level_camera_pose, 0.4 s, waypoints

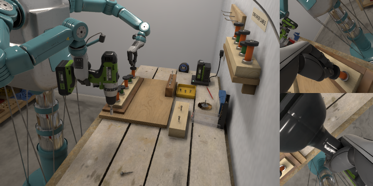R -190 392 922, 9 68 73, -9 74 -67, 0, tips 14 59 109, 21 44 88, 5 37 78. L -24 503 1430, 5 99 -10, 59 6 81, 0, tips 16 -39 124, 21 -52 125, 4 -52 125. Base. Camera 648, 1 44 90, 100 -3 0
R452598480509568573491574433000t500500500i500500500m500500500 L494626608505599490559506581000t500500500i500500500m500500500 B500500500

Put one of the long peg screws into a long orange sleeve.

R452597480510569572492572431000t506531472i498488487m501498490 L494627608506599489559505581000i500501501m500501501
